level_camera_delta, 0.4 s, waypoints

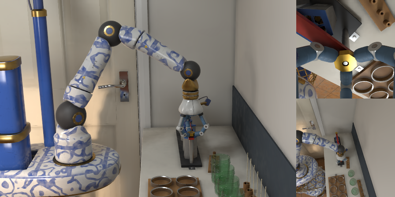R 145 599 1664, 1 100 0, 16 0 -99, 24, tips 0 -20 131, 18 10 131, -16 10 131. Base. Camera 720, -1 26 97, 100 3 0

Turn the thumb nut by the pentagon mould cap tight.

R499500502501608500485t500508495i489493492m512491491 B500500500
